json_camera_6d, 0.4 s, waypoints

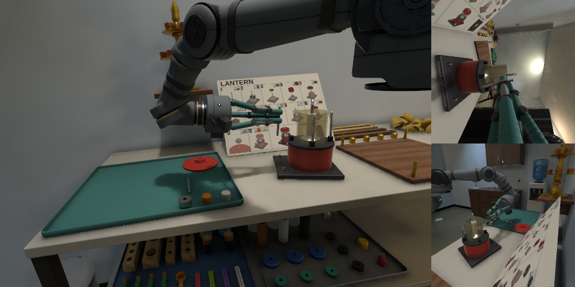R 170 -76 604, 99 2 13, -3 -94 35, 11. Base. Camera 286, -7 -95 -30
{"arm": {"position": [0.170, -0.076, 0.604], "rotation": [-0.124, 0.348, 0.929, -0.030, -0.937, 0.347], "gripper": 0.011}, "base": [0.000, 0.000, 0.000]}

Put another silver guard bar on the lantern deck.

{"arm": {"position": [0.209, -0.083, 0.608], "rotation": [-0.064, 0.229, 0.971, -0.116, -0.968, 0.221], "gripper": 0.008}, "base": [0.000, 0.000, 0.000]}
